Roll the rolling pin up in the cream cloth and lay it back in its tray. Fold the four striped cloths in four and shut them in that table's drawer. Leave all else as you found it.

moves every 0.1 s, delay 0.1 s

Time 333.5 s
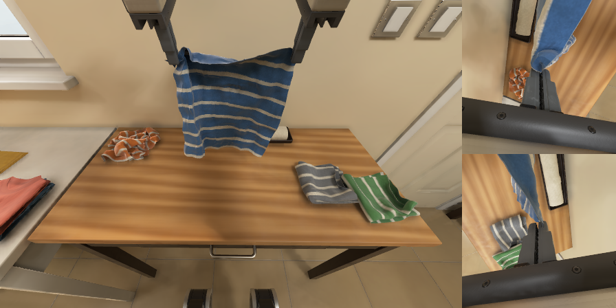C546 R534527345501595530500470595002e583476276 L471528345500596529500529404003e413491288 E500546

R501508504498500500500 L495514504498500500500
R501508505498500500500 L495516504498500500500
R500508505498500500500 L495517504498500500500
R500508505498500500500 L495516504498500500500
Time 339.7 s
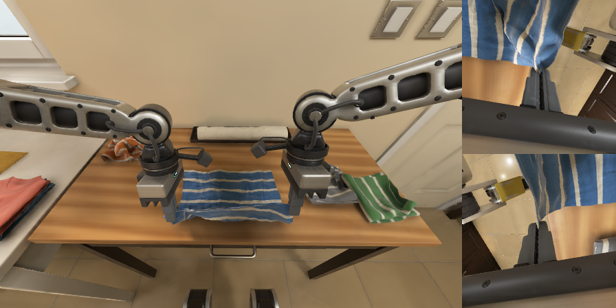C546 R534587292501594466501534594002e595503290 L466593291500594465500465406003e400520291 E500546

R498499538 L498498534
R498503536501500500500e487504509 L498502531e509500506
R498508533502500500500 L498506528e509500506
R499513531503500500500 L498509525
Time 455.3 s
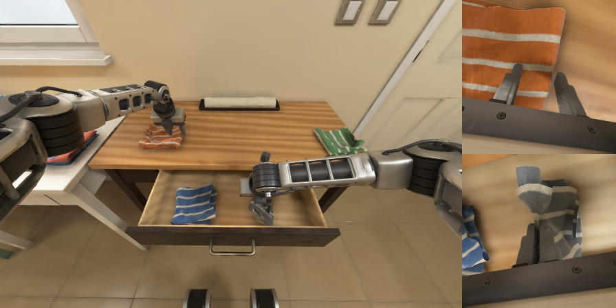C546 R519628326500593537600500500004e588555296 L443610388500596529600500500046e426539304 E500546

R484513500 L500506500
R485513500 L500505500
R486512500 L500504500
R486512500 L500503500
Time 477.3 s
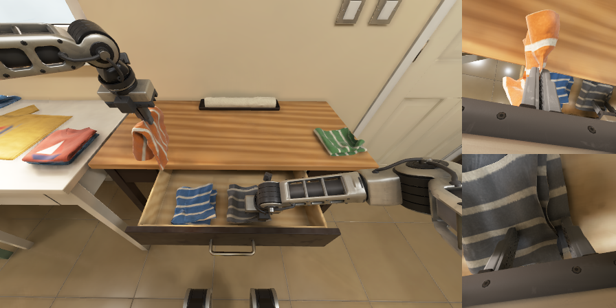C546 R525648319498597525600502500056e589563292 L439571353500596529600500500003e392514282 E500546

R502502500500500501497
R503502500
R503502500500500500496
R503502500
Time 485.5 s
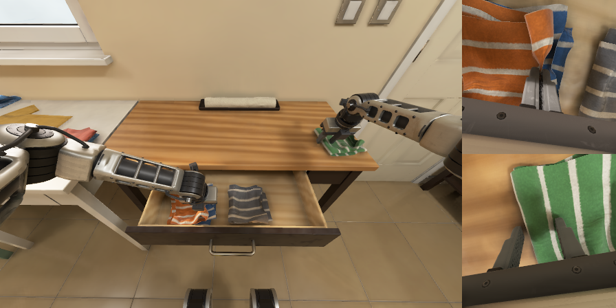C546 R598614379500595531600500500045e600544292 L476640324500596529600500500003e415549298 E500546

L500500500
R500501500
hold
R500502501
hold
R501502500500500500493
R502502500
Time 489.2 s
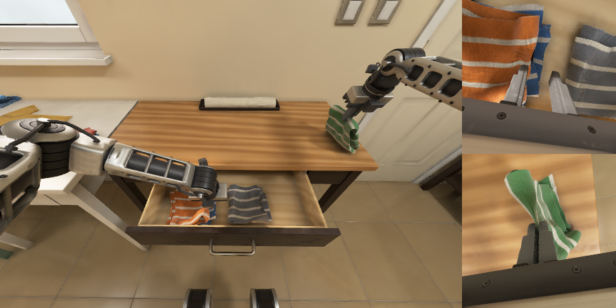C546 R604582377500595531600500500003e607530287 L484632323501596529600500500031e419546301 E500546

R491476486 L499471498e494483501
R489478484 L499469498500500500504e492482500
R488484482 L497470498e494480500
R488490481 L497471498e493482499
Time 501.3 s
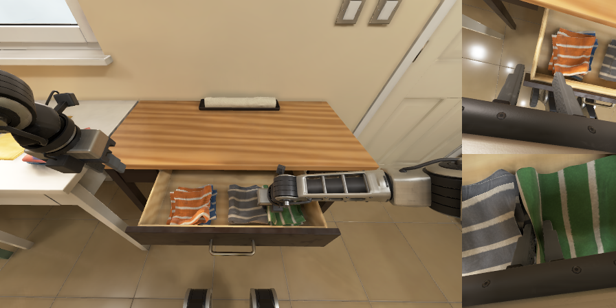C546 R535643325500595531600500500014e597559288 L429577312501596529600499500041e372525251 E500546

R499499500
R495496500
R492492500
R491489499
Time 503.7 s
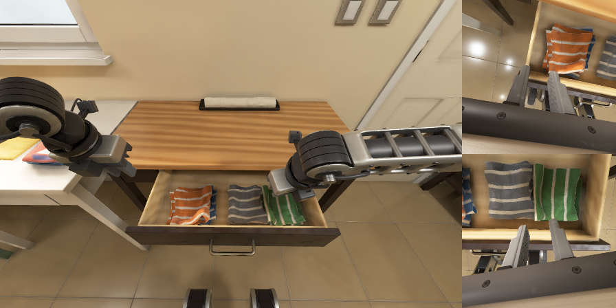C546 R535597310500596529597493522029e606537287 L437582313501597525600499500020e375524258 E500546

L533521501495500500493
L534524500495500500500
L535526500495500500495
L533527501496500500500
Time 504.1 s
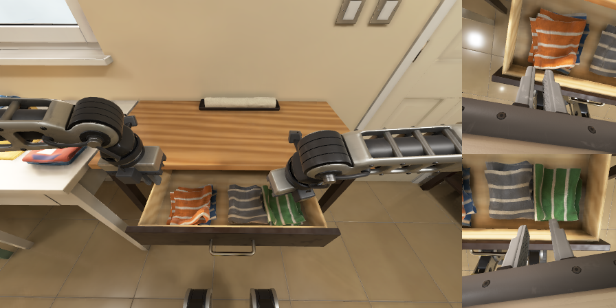C546 R535597310500596529597493522029e606537287 L451593313500598518600500500006e384523275 E500546

L531527501496500500494
L527527500495500500500e526509526
L523528500495500499500
L519530500496500499500
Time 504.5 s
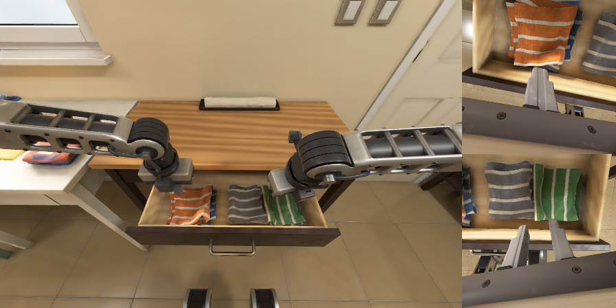C546 R535597310500596529597493522029e606537287 L464605313500599510600500500000e396527290 E500546

L517533500496500500500
L515536500496500500500
L513537501497500500500
L510536501497500500500
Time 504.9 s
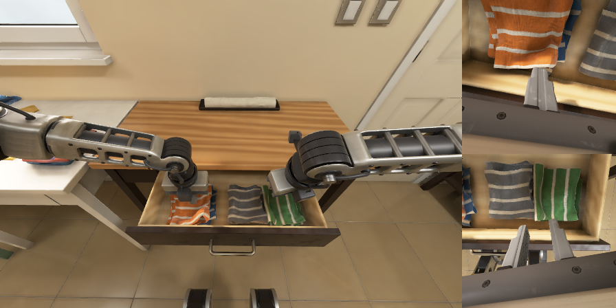C546 R535597310500596529597493522029e606537287 L472620313500600504600500500000e406536296 E500546

L507534500
L504532500e510517502
L502530499e509515501
L501529500e508515500
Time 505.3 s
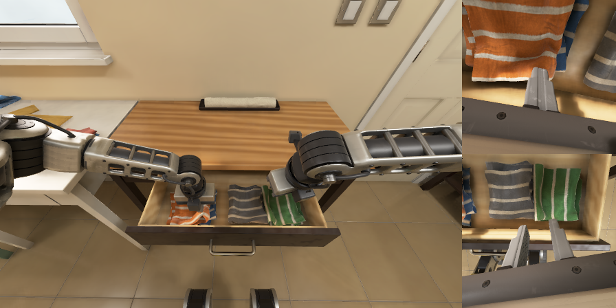C546 R535597310500596529597493522029e606537287 L474637313500600502600500500000e413547298 E500546

L501527500e507515499
L500521500e505512499
L500514499
L500506500
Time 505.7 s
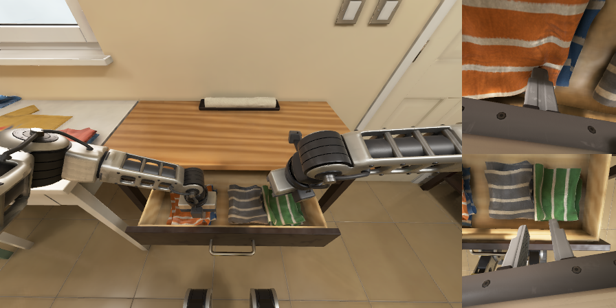C546 R535597310500596529597493522029e606537287 L475646313500600502600500500000e415551298 E500546

hold
L500492501
L500483500
L500473500
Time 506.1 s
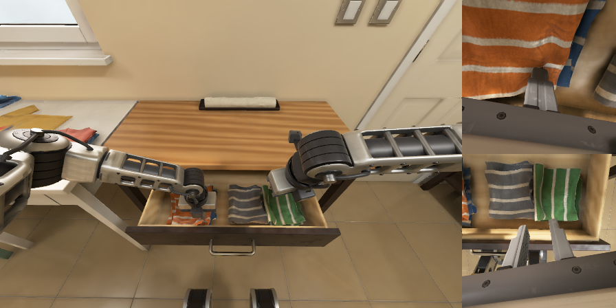C546 R535597310500596529597493522029e606537287 L475644313500600502600500500000e415551298 E500546

L499464500
L499460500
L498459500499500500510e491475500
L495461500500500500507e489474498
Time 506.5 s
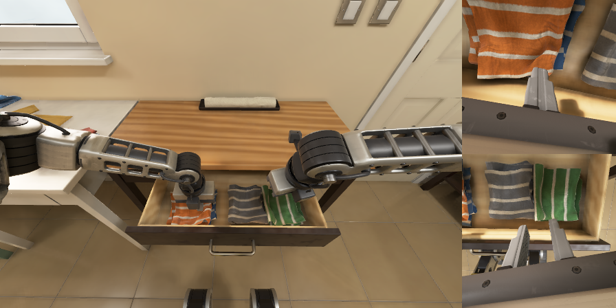C546 R535597310500596529597493522029e606537287 L474628313500600502600500500000e411544298 E500546

L491462500502500500500
L484461500503500500506
L479460499503500500511
L474461499504500500500
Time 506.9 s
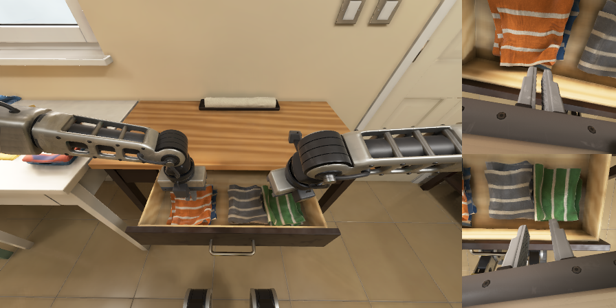C546 R535597310500596529597493522029e606537287 L468609313500600506600500500015e401530293 E500546

L471463498505500500505
L471467498505500500500
L471471498505500500508
L470474498505500501500e475490469
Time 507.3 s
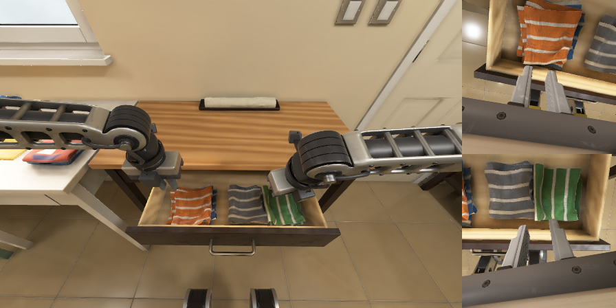C546 R535597310500596529597493522029e606537287 L456595312501599513600499500028e391525284 E500546

L468477498505500501507e476493466
L465479498505500500500e474498459
L463480497505500500508e475503455
L464482496505500500500e480506456
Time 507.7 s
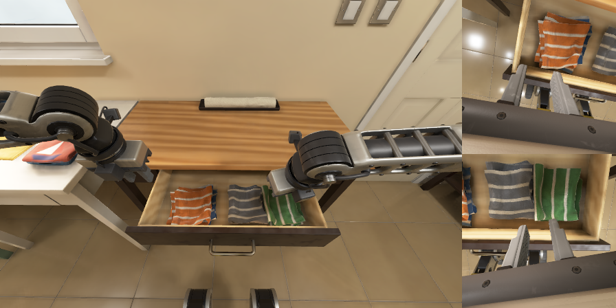C546 R535597310500596529597493522029e606537287 L439583311501597522600499500043e377523263 E500546

L467485497505500501507
L472488498504500501500
L479491498503500500500
L489495499
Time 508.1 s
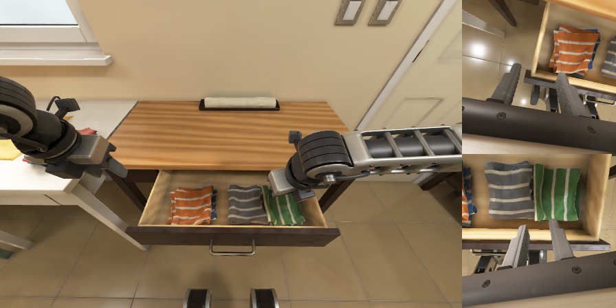C546 R535597310500596529597493522029e606537287 L427578310501596529600499500050e372526247 E500546

hold
hold
hold
R496501497500496499500
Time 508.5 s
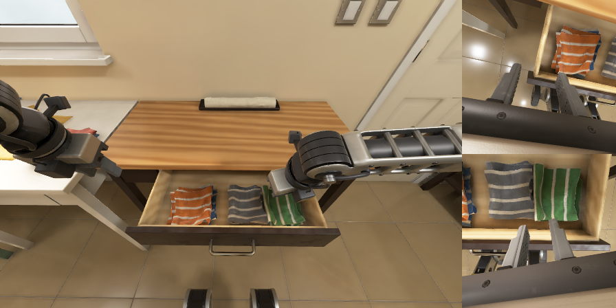C546 R535597310500596529597493522029e606537287 L426577310501596529600500500050e371527247 E500546

R492501495499492498500
R490502493499489497500e492497508
R488502492499487497500e487495510
R485502491499486496500e486499512
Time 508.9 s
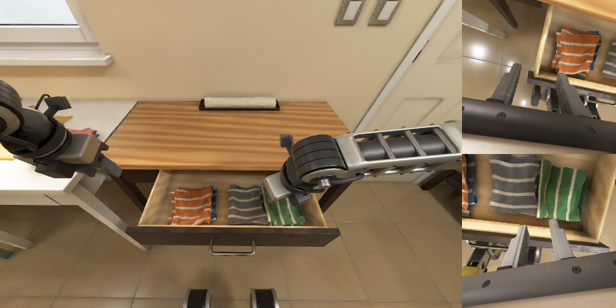C546 R531598307500596528592489537029e602536291 L426578310500596529600500500050e371527247 E500546

R484502489499485496500e484501512
R484502489498483496500
R484503488498483495500
R483504488499483495500
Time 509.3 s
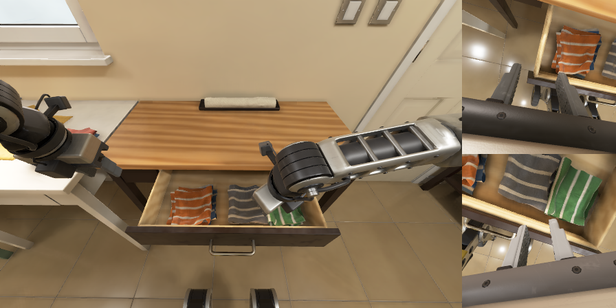C546 R524599302499597526581485557029e597536295 L426578310500596529600500500050e371527247 E500546

R483504487499483495500
R485504487499484496500
R486504488499485496500
R487505487500485496500
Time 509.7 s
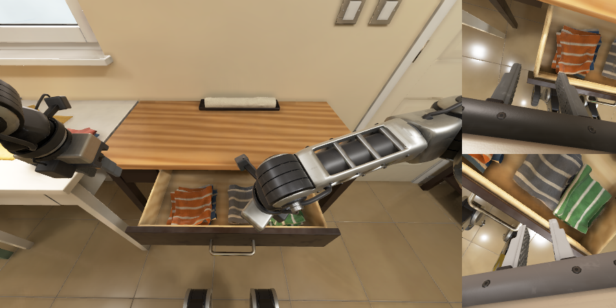C546 R517601297500597525563481575029e588537300 L426578310500596529600500500050e371527247 E500546

R487506485500484496500
R486508483500484496500
R485510482500484496500
R486512481499483496500e473504506
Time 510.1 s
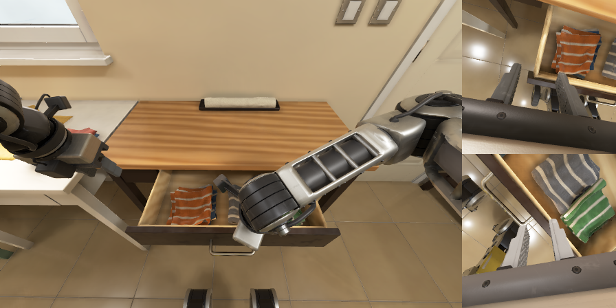C546 R510605289500597525538477589029e575539304 L426578310500596529600500500050e371527247 E500546

R486512481499483496500e471503505
R487513482500484496500
R488515483500485496500
R490516485500487497500
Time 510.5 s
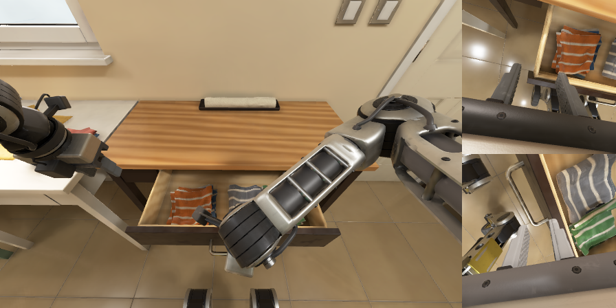C546 R505610282500597525516476596029e566541306 L426577310500596529600500500050e371527247 E500546

R491516486500489498500
R494517490500493498500
R497518494500496499500
R498522501500498500500
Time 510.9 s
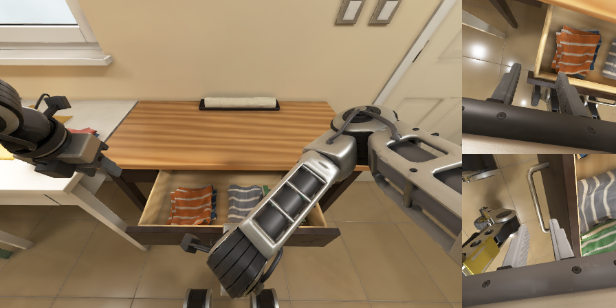C546 R502618276500597525501475597029e556546306 L426577310500596529600500500050e371527247 E500546

R499525506
R500524508
R501521507
R501512505
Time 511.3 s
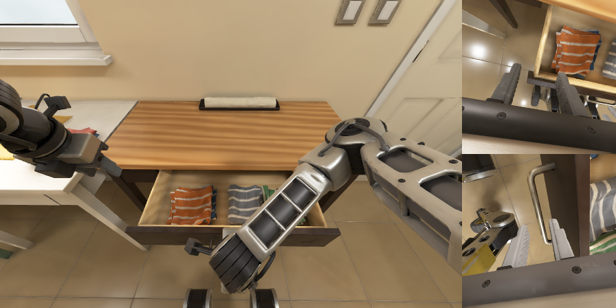C546 R501628279500597525500475597029e557550305 L426577310500596529600500500050e371527247 E500546

R500504502
hold
hold
R500506501
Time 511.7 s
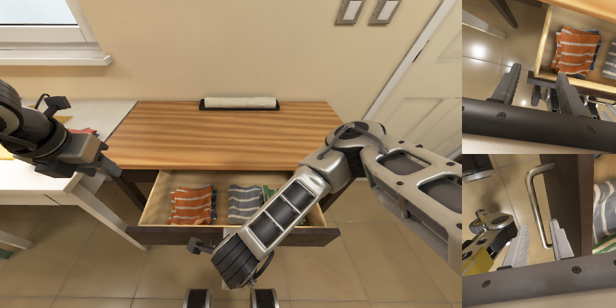C546 R502630280500597525500475597029e557552304 L426577310500596529600500500050e371527247 E500546

R500514503
R500519504
R500520505
R500517504
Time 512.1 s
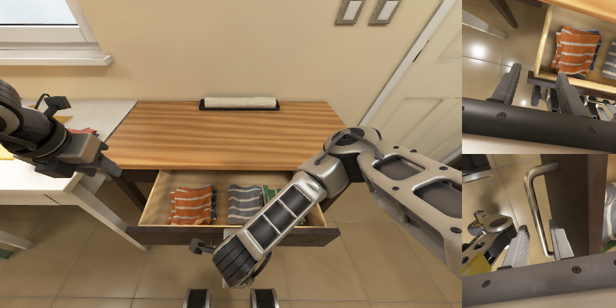C546 R502636281500597525501475597029e557554303 L426577310500596529600500500050e371527247 E500546

R500513503
hold
R500502501
hold
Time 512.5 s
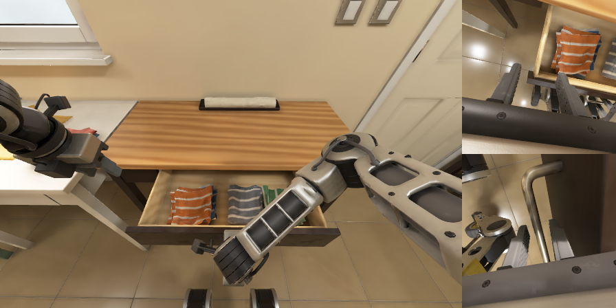C546 R502641282500597525500475597029e557557302 L426577310500596529600500500050e371527247 E500546

R500500500500500500471
hold
hold
hold
hold
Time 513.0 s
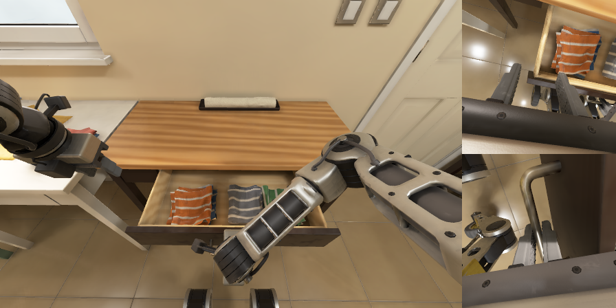C546 R502641282500597525500475597011e557557302 L426577310500596529600500500050e371527247 E500546

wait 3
R500500502500500500500
R500500505501500500500
R500500509503500500500
R500500514505500500500
R500500520506500500500
R500499523506500500500e499492503
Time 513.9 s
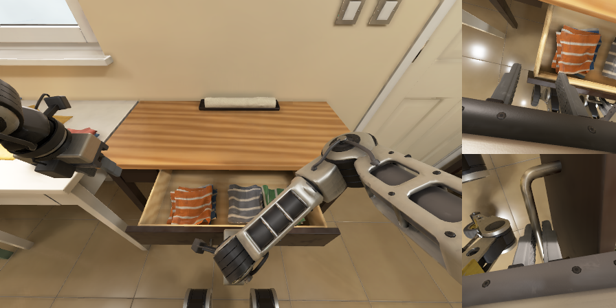C546 R502641283500596526500474596011e557557303 L426577310500596529600500500050e371527247 E500546

R500499524507500500500
R500499524508501500500
R500499525508501500500
R500499526507500500500
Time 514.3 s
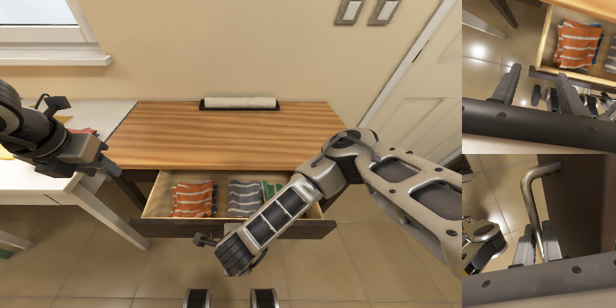C546 R502641290500594533500467594011e557555303 L426577310500596529600500500050e371527247 E500546

R500499527508500500500
R500499529509500500500
R500499529509500500500
R500499530509500500500
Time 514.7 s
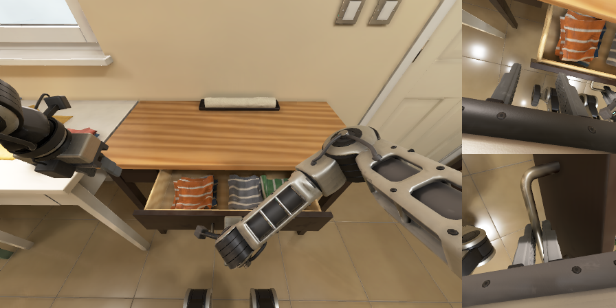C546 R502641297500592540500460592011e557554304 L426577310500596529600500500050e371527247 E500546

R500499530509500500500
R500499530509500500500
R500499530508500500500
R500499529508500500500
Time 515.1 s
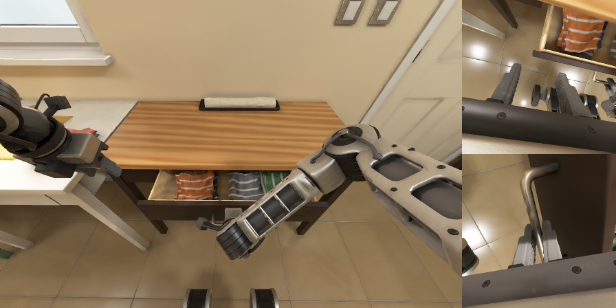C546 R502641306500587549500451587011e557554304 L426577310500596529600500500050e371527247 E500546

R500498530509501500500
R499498529509500500500
R499498530509500500500e496497501
R499498530508500500500e495497501
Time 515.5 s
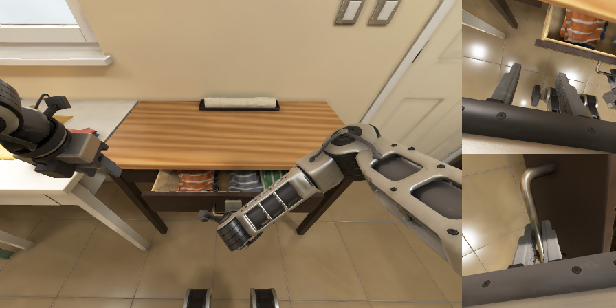C546 R502641314500583556500444583011e557554304 L426577310500596529600500500050e371527247 E500546

R499498530508500500500e496497501
R499498529509500500500
R499498528509500500500
R499498527508500500500
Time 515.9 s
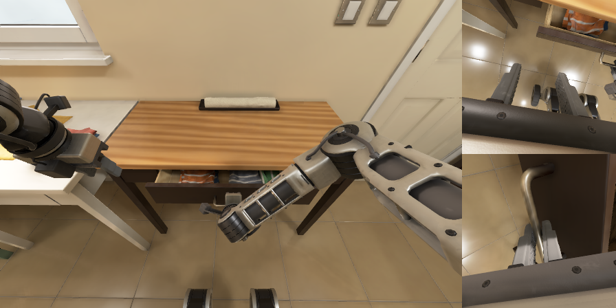C546 R502641323500577564500436577011e555553304 L426577310500596529600500500050e371527247 E500546

R499498526507500500500
R499498525507500500500
R499497524507500500500
R499497523506500500500
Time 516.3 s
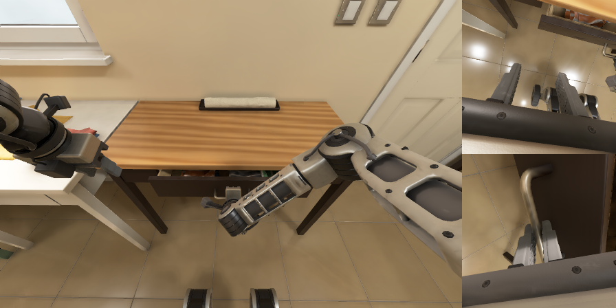C546 R502640332500571571500429571011e555554304 L426577310500596529600500500050e371527247 E500546

R499497523506500500500
R499497522506500500500
R499497519506500500500
R499497516
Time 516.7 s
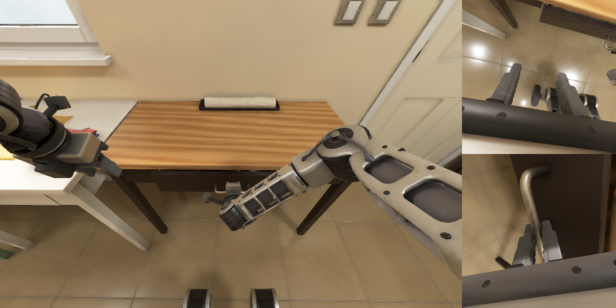C546 R502640337500567574500426567011e554554304 L426577310500596529600500500050e371527247 E500546

R499497513503500500500
hold
hold
hold
